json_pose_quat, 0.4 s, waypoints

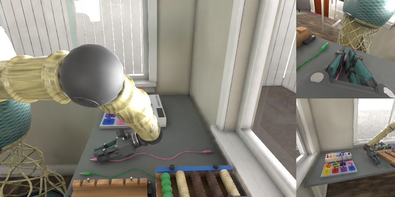R 448 -277 31, -89 27 -37, 29 96 -1, 10. Camera 391 -962 574, 34 85 -41, 93 -38 -2
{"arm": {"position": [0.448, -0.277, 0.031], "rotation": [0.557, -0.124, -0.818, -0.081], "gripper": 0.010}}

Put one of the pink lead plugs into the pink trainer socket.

{"arm": {"position": [0.465, -0.264, 0.166], "rotation": [0.537, -0.125, -0.830, -0.080], "gripper": 0.000}}
